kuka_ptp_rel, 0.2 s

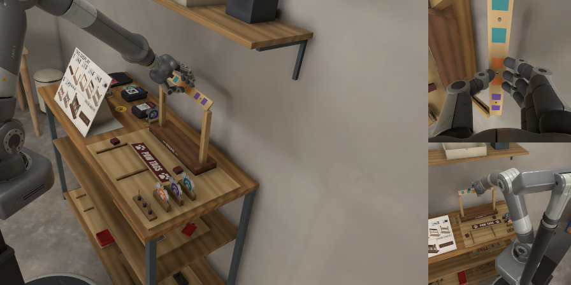R joints -13 18 -29 112 -10 2 23, 724 -187 330, 71 -30 -64, 57 -29 77, 16, tips 0 -23 176, 30 17 179, 0 17 178, -30 17 178. Torso joints 826. Base. Camera -377 -841 937, 75 33 -57, 47 -88 10

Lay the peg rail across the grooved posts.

PTP_REL {A1 -1.22, A2 0.39, A3 -1.46, A4 0.37, A5 0.07, A6 -0.77, A7 0.26}
GRIP(1.3)
